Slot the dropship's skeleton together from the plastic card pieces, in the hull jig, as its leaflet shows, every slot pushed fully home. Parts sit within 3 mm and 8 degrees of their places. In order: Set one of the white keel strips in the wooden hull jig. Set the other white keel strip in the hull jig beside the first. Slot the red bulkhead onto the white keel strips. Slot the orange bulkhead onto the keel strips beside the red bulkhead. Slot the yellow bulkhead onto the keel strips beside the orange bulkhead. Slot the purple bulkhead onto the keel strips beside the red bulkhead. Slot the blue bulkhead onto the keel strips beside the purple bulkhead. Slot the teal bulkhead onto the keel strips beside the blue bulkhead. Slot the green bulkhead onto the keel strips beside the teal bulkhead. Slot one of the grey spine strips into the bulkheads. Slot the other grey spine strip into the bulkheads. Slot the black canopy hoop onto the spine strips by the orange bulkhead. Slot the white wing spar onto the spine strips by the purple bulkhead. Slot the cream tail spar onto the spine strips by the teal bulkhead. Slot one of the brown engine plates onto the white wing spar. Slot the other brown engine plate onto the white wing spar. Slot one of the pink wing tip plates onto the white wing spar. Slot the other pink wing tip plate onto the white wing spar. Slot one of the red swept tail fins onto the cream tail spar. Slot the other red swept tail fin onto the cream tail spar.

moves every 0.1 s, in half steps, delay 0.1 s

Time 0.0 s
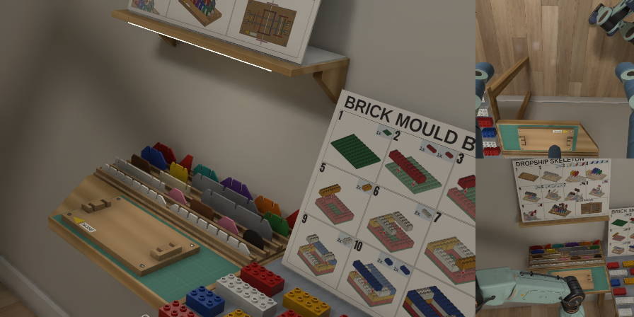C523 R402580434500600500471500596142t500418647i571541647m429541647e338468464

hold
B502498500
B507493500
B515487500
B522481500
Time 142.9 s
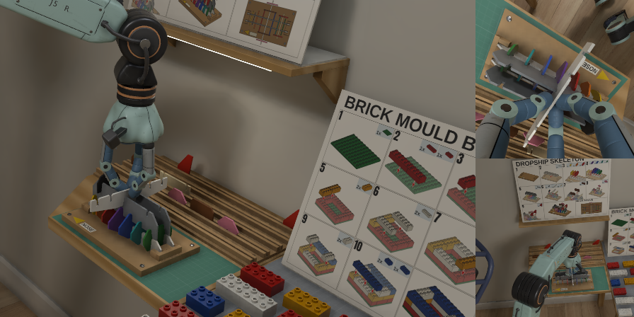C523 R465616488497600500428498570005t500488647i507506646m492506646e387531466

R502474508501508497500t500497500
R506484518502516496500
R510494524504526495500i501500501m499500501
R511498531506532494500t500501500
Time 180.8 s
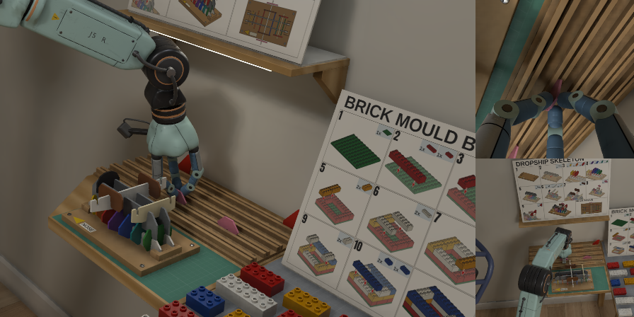C523 R484629518515598515569479569006t500489647i509506647m491506647e399541475

Rt500506497i494496497m506496497
Rt500519489i478487485m520488484
Rt500530480i466481470m532481469
Rt500533475i466479463m534479462
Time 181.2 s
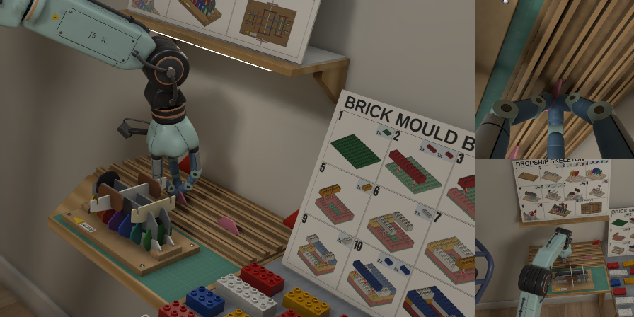C523 R484629518515598515569479569000t500490646i505504645m496504645e399541475

R501496502502500499500t500532476i467480464m533479463
R501490502503500498500i470480467m532479464
R501482497506500494500t500531477
R499474494506500494500
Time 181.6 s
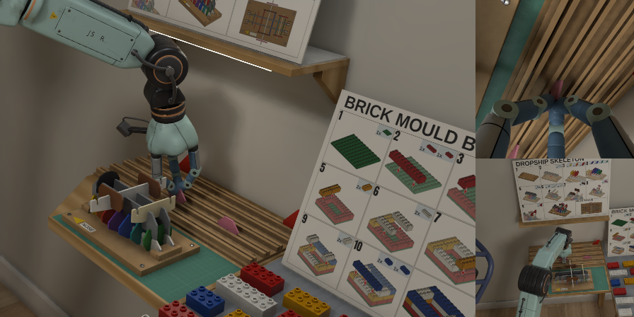C523 R484627518517597517569476569000t500491645i502504644m497504645e398540475

R494460482502500499500
R490448471496500505500
R488438463491500508500
R488434459488500511500
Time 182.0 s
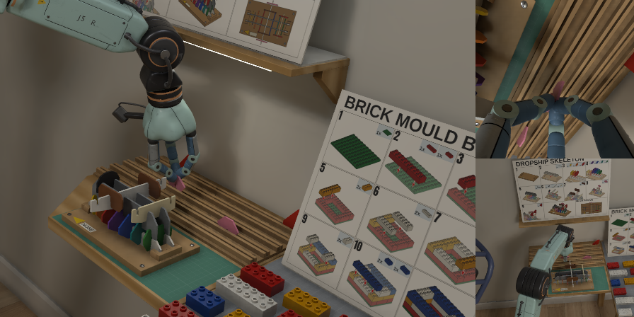C523 R482618514516597516569477569000t500492645i502504644m497504645e395538472

R487438457486500512500
R488450459488500511500
R488472463490500510500
R490492467490498510500
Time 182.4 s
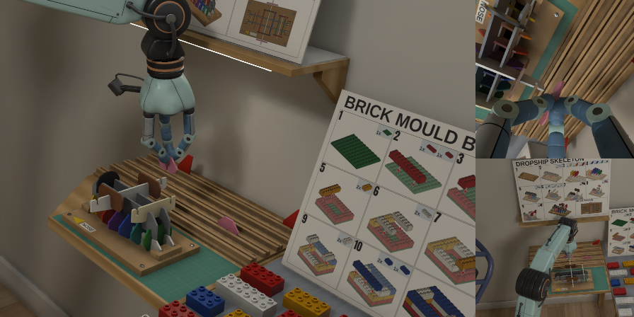C523 R479606504508599508570489570000t500492645i502504644m497504645e394536471

R492508479
R498514492497500502500
hold
R500504500
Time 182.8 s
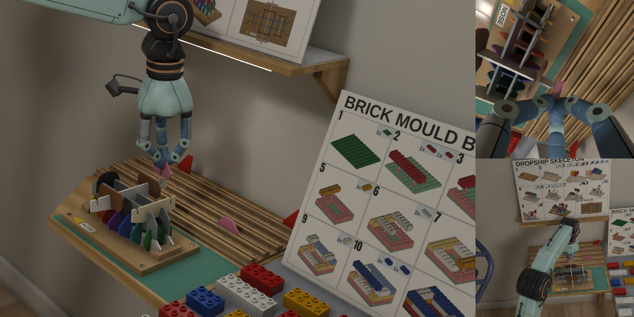C523 R478608501504600504570495571000t500492645i502504644m497504645e394537470

hold
hold
hold
R499502503496500500500
R498506504490500499500
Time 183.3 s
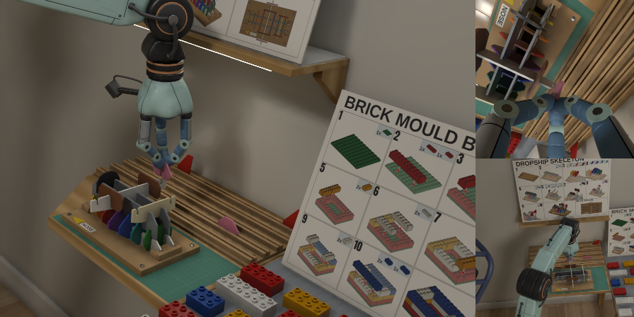C523 R478608500504600503570495571000t500492645i502504644m497504645e394536470

R499510503
R498510501
R499512498
R500512500
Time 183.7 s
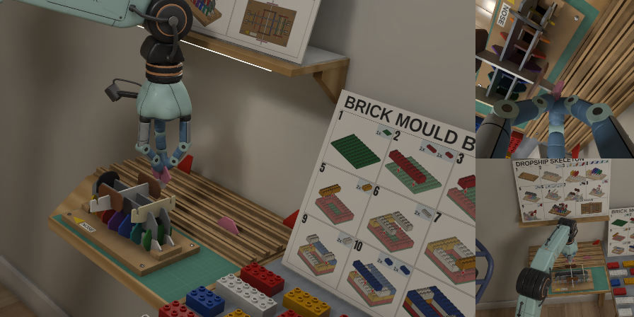C523 R477610501504600499570498571000t500492645i502504644m497504645e395537471

R500512500
R500510500
R500506500
R502504499
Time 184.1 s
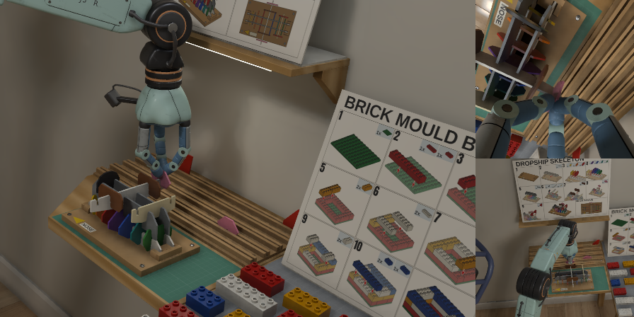C523 R477612501504600499570498571000t500492645i502504644m497504645e395537471

R502504499
R502504499
R500504500
hold
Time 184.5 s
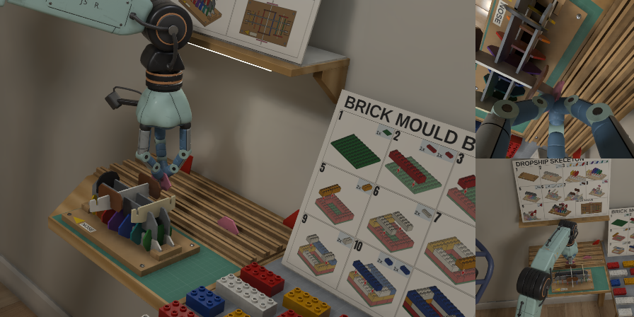C523 R478613500504600499570498571000t500492645i502504644m497504645e395537471

hold
Rt500527481i473482472m529481470
Rt500512494i487492491m514491490
Rt500499500i501500500m499500500
Rt500497500i502501500m498501500
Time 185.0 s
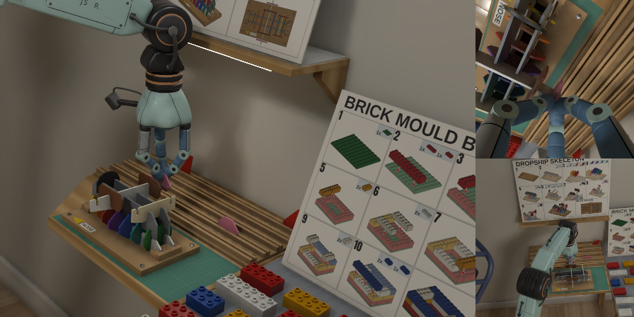C523 R477613501504600499570498571000t500491646i502504644m497504645e395537471

Rt500496499i505502500m496502500
Rt500493500i507503501m493504500
Rt500492500i508503502m493503500
Rt500496501i507503502m493502501
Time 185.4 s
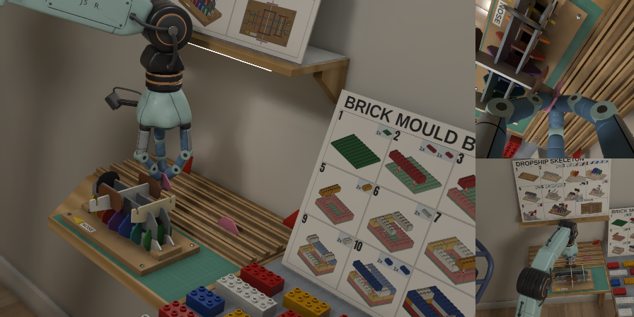C523 R477613501504600499570498571006t500486646i507506644m492507646e395537471

Ri505502502
Rt500501501
R500498500
R500492500i501500500m499500500
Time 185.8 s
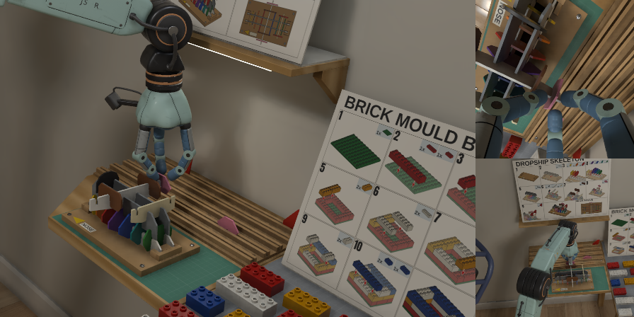C523 R477613501504600499570498571018t500482647i514509646m486509646e395537471

R502486499i501500500
R508480498502500499500
R519476496503500498500t500502500i499499500m501499500
R539488491508500493500t500504498i496497498m504498498
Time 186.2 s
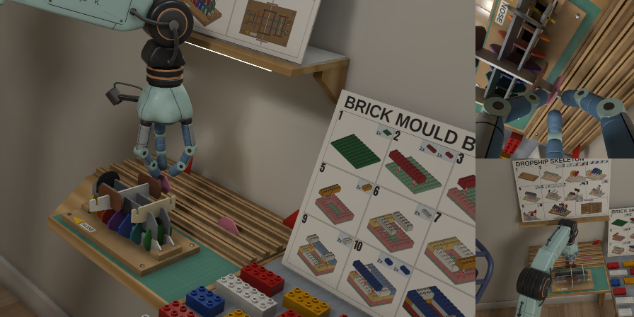C523 R479610500505600500570497571019t500482647i515509647m485509646e396538471

R559504486513500490500t500501500i499499500m501500500
R573526483516500488500
R578546483517500485500
R573552483515500486500
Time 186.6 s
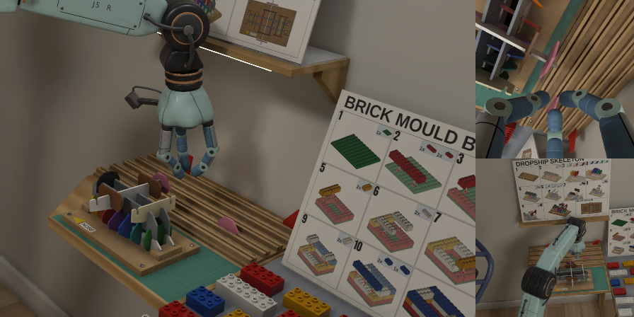C523 R490611498510599508570487571015t500484647i513508646m487508646e401541470

R564548483514500488500
R555540487513500490500
R541530490509500492500
R525520495
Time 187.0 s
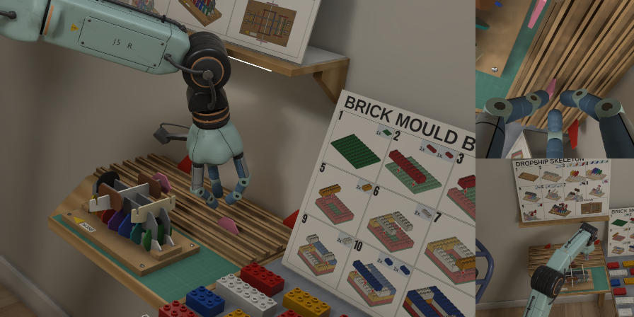C523 R504621495518597519568474569016t500484647i513508647m486508646e409548468

R511512498500502500500
hold
R501500502498500501500
R500500500
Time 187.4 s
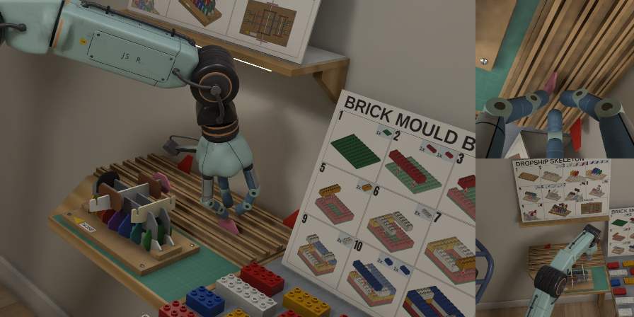C523 R508624495519596520568472568016t500484647i513508647m486508646e412551468

hold
hold
hold
R500506500
R500512500498500501500
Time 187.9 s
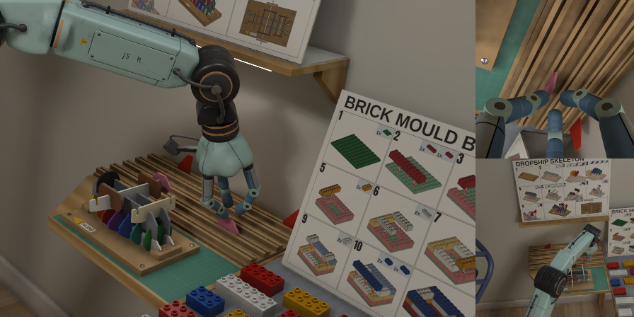C523 R508624495519596519568473568016t500484647i513508647m486508646e412551468

R501516502498500504500
R501518502496500505500
R500518500
R500514500498500501500
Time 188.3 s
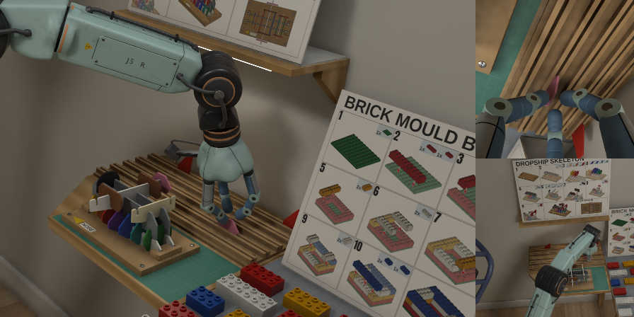C523 R508627495517597518568476569016t500484647i513508647m486508646e414553468

R500506500498500501500
hold
hold
Rt500506499i496498500m503498500
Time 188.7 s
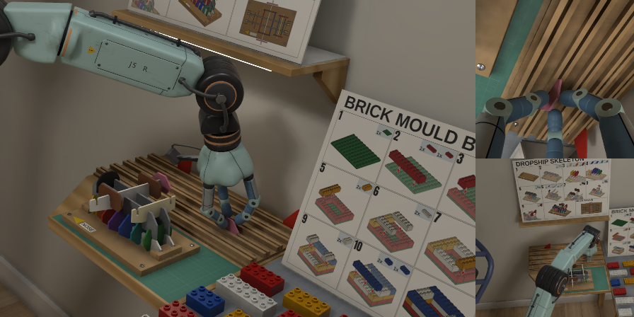C523 R508629495516597516569477569016t500484647i513508647m486508646e414553469

hold
Rt500505500i496497500m504498500
Rt500504500i495497500m504498500
Rt500499500i499499500m504497500
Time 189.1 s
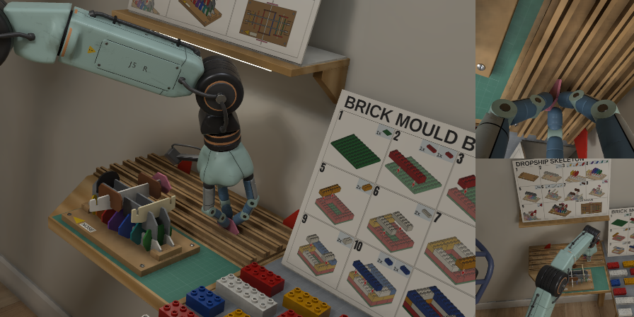C523 R508629495516597516569477569008t500489647i510506647m489507647e414553469

Rt500501499i498499499m501499499
Rt500514492i484490488m515490489
Rt500526484i470482474m528483475
Rt500532476i465479463m534479464
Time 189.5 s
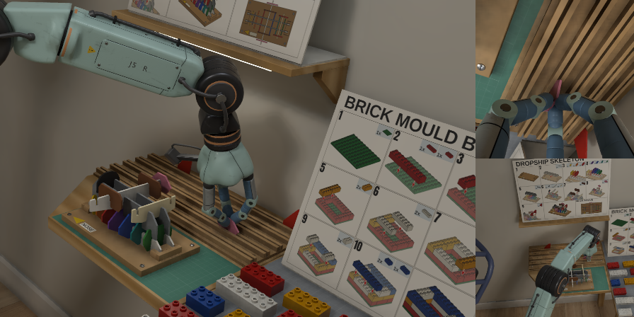C523 R508629495516597516569477569000t500490646i505505645m495505644e414553469

R500496500502500499500i468480466m531480468
R498488501505500497500
R493478500504500495500
R485470495502500496500t500530478
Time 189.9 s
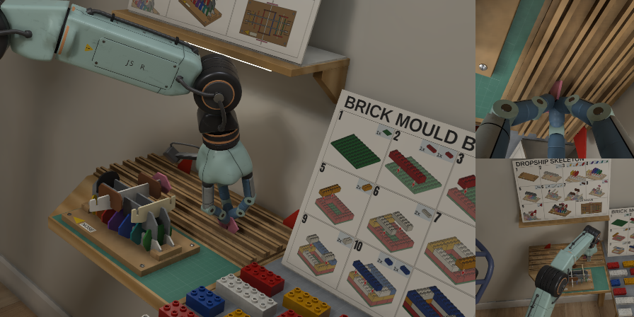C523 R507627494518597518568475569000t500492645i503504644m497504643e412551468

R471462489
R454454485498500504500
R441446481494500506500
R434438478494500506500
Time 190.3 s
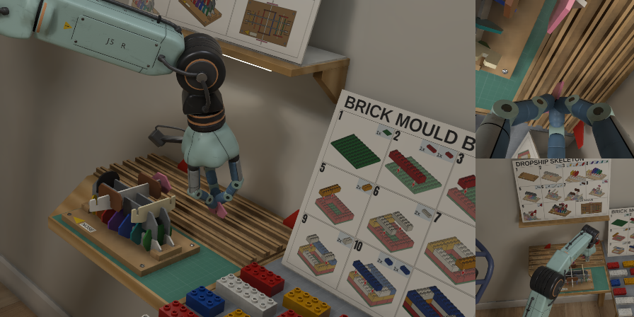C523 R500619492517597518568476569000t500492645i503504644m497504643e407545467

R429434477495500507500
R426436476493500508500
R420452475492500509500
R415472473492500509500
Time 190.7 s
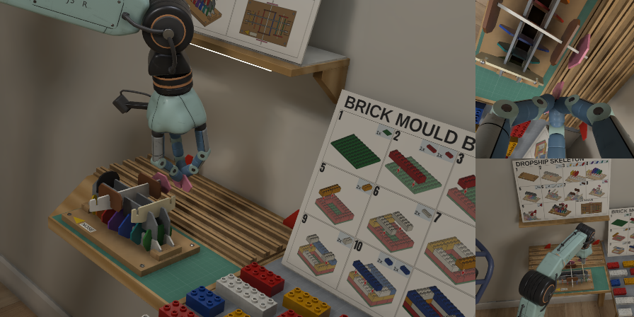C523 R484605487513598513569482570000t500492645i503504644m497504643e393535465

R411486471492500509500
R408492470492500509500
R418500474493500508500
R431506477492500507500
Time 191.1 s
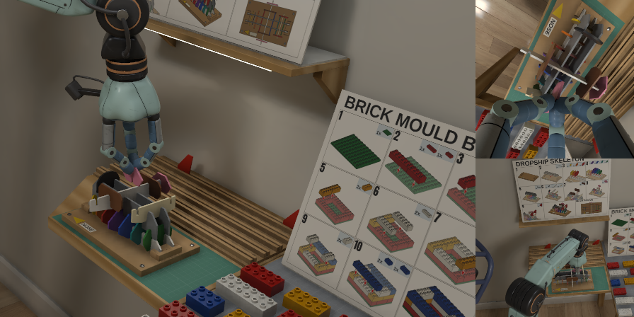C523 R462603480507600507570490570000t500492645i503504644m497504643e375526462

R450514485494500506500
R464520491
R483522494498500504500
R496516498
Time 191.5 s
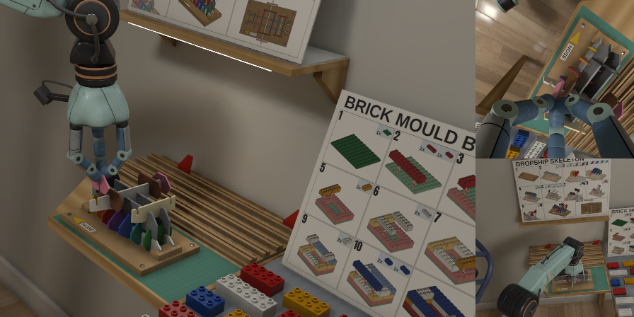C523 R454606477504600504571494571000t500492645i503504644m497504643e369524461

R501510502
hold
R500500500
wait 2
R498502501499498503500
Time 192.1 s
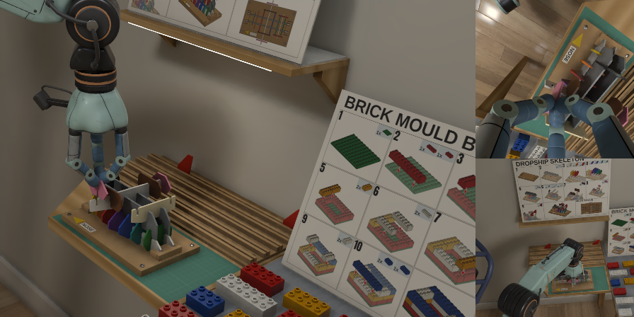C523 R454608477503600504571495571000t500492645i503504644m497504643e370524461

R498506501496498505500
R499510503
R498510501
R499510498
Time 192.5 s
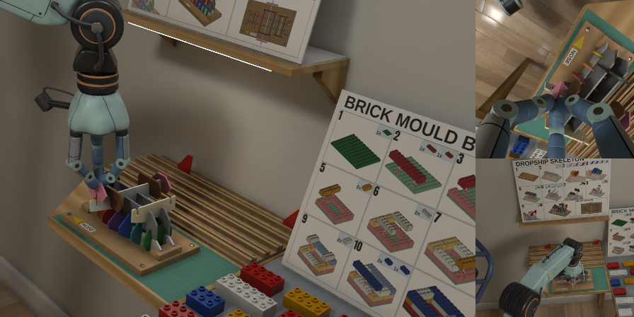C523 R454610477501600502570498571000t500492645i503504644m497504643e371525461

R500512500
R501512502
R500510500
R500508500
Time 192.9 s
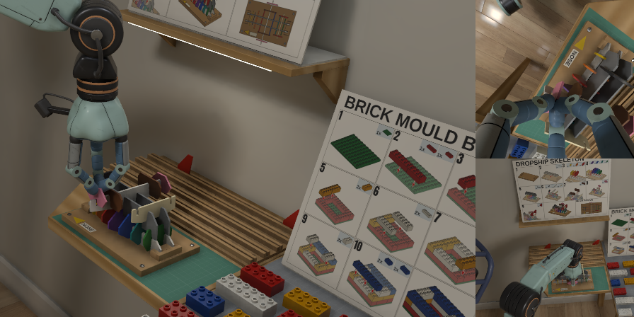C523 R454612477501600502570498571000t500492645i503504644m497504643e372525461

hold
R500504500
R500504500
R500504500
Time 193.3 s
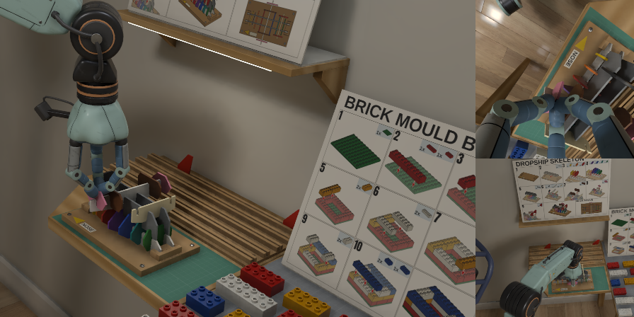C523 R454613477501600502570498571000t500492645i503504644m497504643e372525462

hold
hold
Rt500525483i474483475m524484477
Rt500510495i489493492m510493493
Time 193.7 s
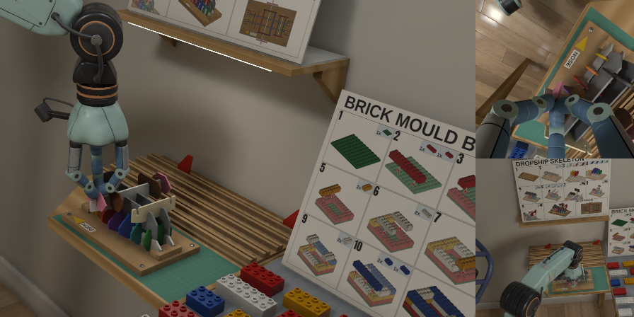C523 R454613477501600502570498571000t500492645i503504644m497504643e372525462

Rt500499500i501500500m499500500
R502498499t500497500i503501500m497501500
Rt500496499i505502500m495502500
R500500500t500493500i506503500m493503501
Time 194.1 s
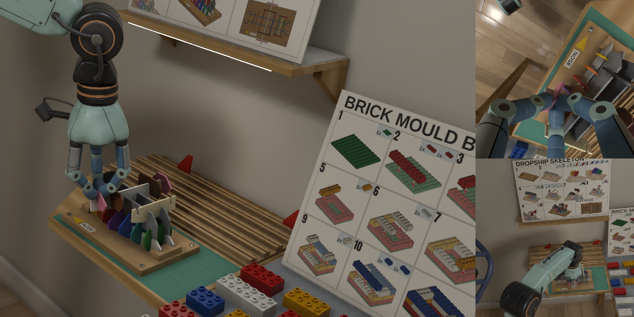C523 R454613477501600502570498571003t500488646i507506645m494505643e372525462

Rt500493500i507503501m492503502
Rt500496501m493503503
Ri505501502
Ri503501501m497501502
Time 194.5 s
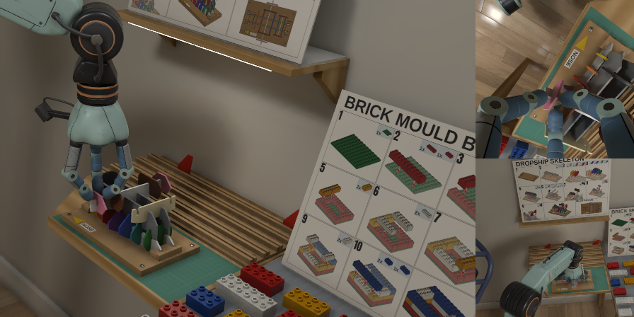C523 R454613477501600502570498571018t500482646i514509646m487509645e372525462

hold
R500494500
R501486502m499500500
R502478508502500499500
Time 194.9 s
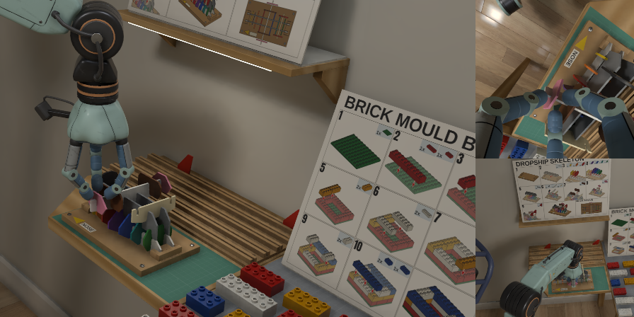C523 R454612477501600502570498571020t500482646i516509647m485509647e372525462

R507476519503500498500t500502500i498499500m502499500
R518482538508500493500t500505498i493496497m507496497
R527494558512500489500t500502500i498499500m502499500
R533498576514500485500t500506498i492495496m508495496
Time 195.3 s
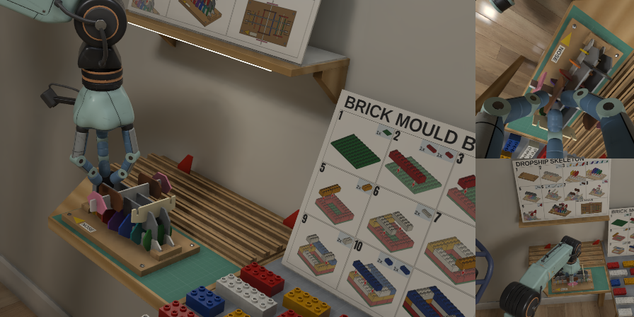C523 R457608483505600506570492571013t500485645i512507645m488507645e372525462

R537498587516500484500t500499501i502501501m498501501
R540500593518500483500
R543504593519500482500
R540512593518500483500
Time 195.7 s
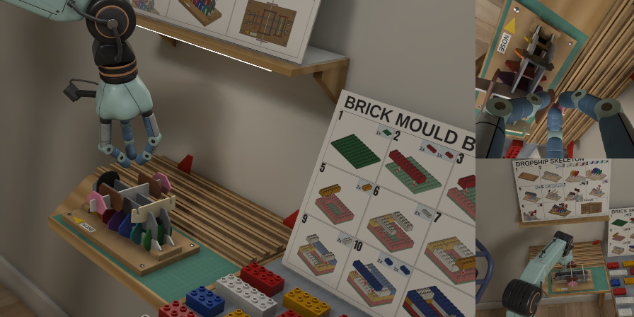C523 R467608505518597519568474569014t500485646i513508646m487507646e377527464

R540518593518502483500
R540522593519502482500
R542524591519500482500
R540524588518500483500
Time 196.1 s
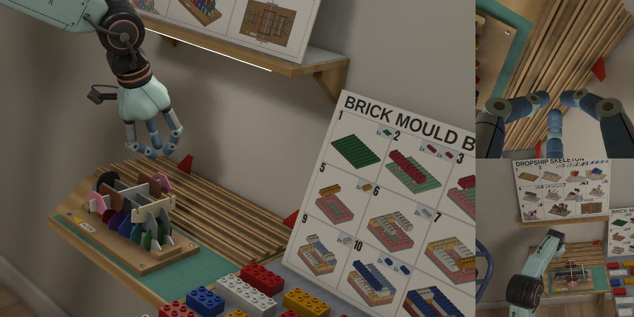C523 R475611523529591529565459565015t500484646i514508646m487508646e382529468

R540524588518500483500
R535520579516500484500
R531518570514500485500
R526514557512500489500
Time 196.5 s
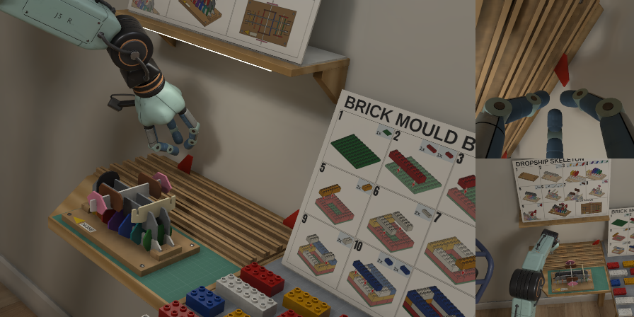C523 R483616541539583539559445559015t500484646i514508646m487508646e389534474

R519512545509500492500
R511510526
R505508509500500500500
R501504502
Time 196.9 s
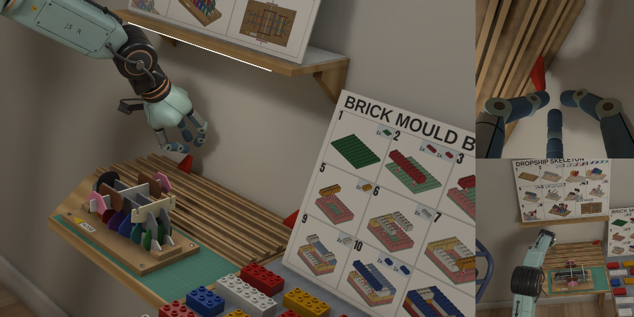C523 R487618549542580543556439556015t500484646i514508646m487508646e392537478

hold
hold
R500508500498500501500
R500516500497500502500
R501522502494500506500
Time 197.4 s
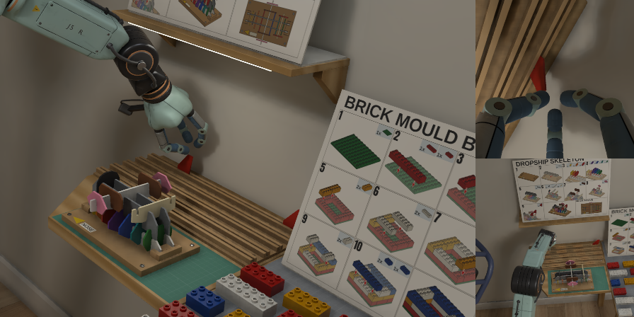C523 R487619549542580542557440557015t500484646i514508646m487508646e393538479

R499526503492500509500
R499524503491500508500
R501514502494500506500
R500508500
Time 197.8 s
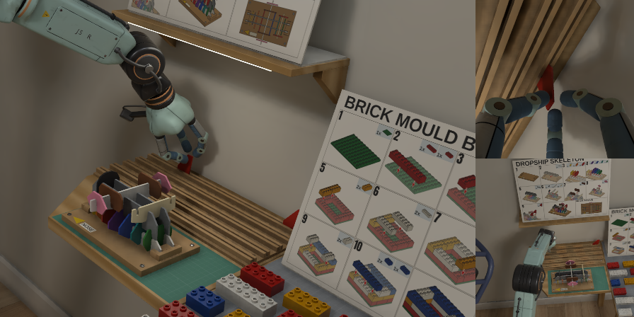C523 R487624550538585538560447560015t500484646i514508646m487508646e396541481

hold
hold
Rt500504500i497498500m503498500
hold
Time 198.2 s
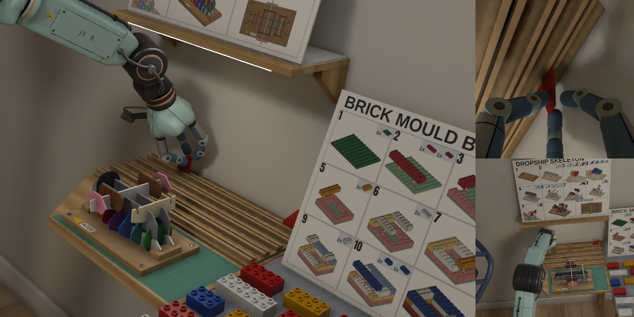C523 R486625550536585537560448561015t500484646i514508646m487508646e397541481

Rt500504500i496498500m504498500
Rt500499500i496498500m504498500
Rt500499500i496498500m504497500
Ri496498500m504497500
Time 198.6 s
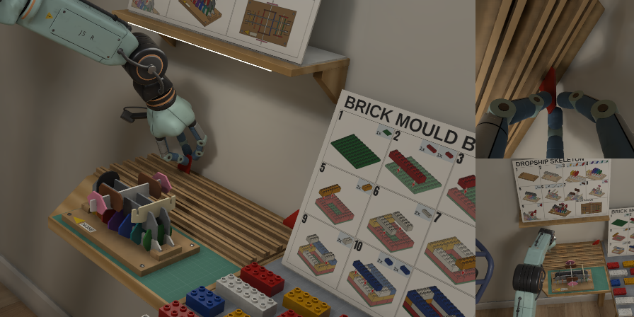C523 R486625550536585537560448561008t500487647i509506646m490507647e397541481

Ri496498500m505497500
Ri496497500m505497499
Rt500507497i493495496m508495495
Rt500519489i478487482m523486481
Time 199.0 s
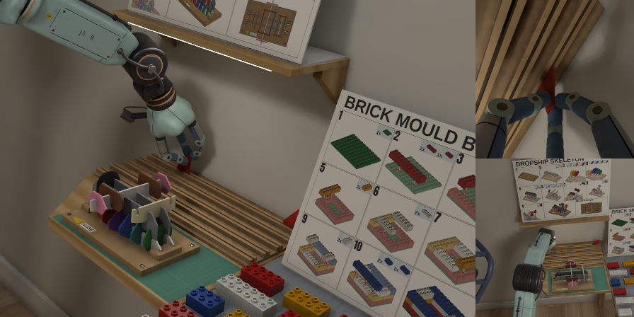C523 R486625550536585537560448560003t500486647i507504647m493504647e397541481

Rt500530480i466481466m534480465
Rt500531477i464480461m536479461
Ri465480462
R503496501502500496500t500529479
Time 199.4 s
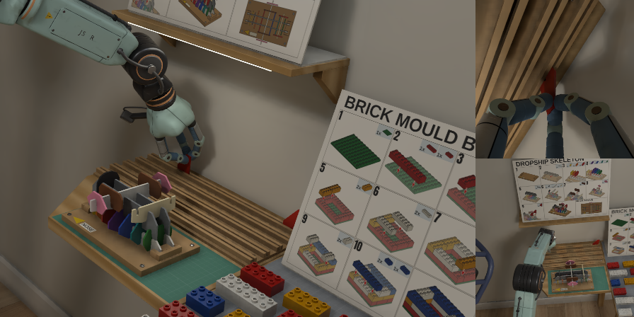C523 R486625549536586537561448561000t500490644i505503645m495503645e397541481

R502492499504500495500
R500484496508500493500
R500480488508500491500
R500472461502500496500
